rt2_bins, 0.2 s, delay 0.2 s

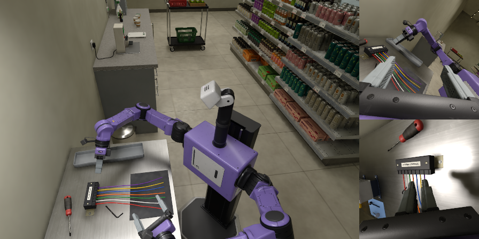R 523 -366 134, 49 28 -82, -41 -76 -51, 14. L 513 30 271, -26 -96 -7, -89 21 40, 94. Base. Camera 741 411 1044, -55 -55 -63, -71 70 2

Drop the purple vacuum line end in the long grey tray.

0 129 130 121 130 133 128 219 128 128 128 128 128 128 0 128 128 128
